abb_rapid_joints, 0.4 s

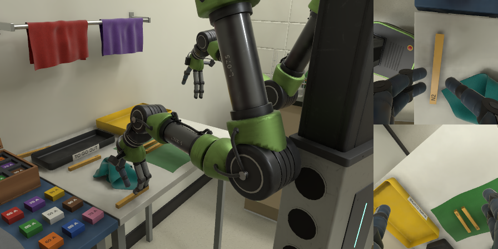R joints -5 16 104 -9 -72 -163, 642 -184 202, 16 6 -98, -97 20 -15, 126, tips 0 -75 146, 12 74 147, -12 74 147. L joints 5 -30 124 -10 -55 -164, 337 259 43, 0 0 -100, 95 31 0, 26, tips 0 22 145, 12 -21 147, -12 -20 147. Torso joints 732. Base. Camera -380 614 549, 74 -56 -37, -60 -80 2
T_ROB_R: MoveAbsJ [-4.8,16.2,103.6,-8.9,-71.7,-162.9], vmax, fine, tool0;
T_ROB_R: g_MoveTo 126.1;
T_ROB_R: Set_thumb [0.0,-74.9,145.6];
T_ROB_R: Set_index [11.5,73.7,146.7];
T_ROB_R: Set_middle [-11.5,73.7,146.7];
T_ROB_L: MoveAbsJ [5.1,-30.0,124.1,-9.8,-55.2,-164.5], vmax, fine, tool0;
T_ROB_L: g_MoveTo 25.8;
T_ROB_L: Set_thumb [0.0,22.2,145.4];
T_ROB_L: Set_index [11.5,-21.0,146.8];
T_ROB_L: Set_middle [-11.5,-20.4,146.7];
Set_torso [732.0];
Set_base [0.0,0.0,0.0];

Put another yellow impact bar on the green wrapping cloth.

T_ROB_R: Set_thumb [0.0,-74.8,145.6];
T_ROB_R: Set_index [11.5,73.6,146.8];
T_ROB_R: Set_middle [-11.5,73.6,146.8];
T_ROB_L: MoveAbsJ [4.7,-30.2,123.9,-10.2,-54.9,-164.0], vmax, fine, tool0;
T_ROB_L: Set_thumb [0.0,22.3,145.4];
T_ROB_L: Set_index [11.5,-21.1,146.8];
T_ROB_L: Set_middle [-11.5,-20.5,146.6];
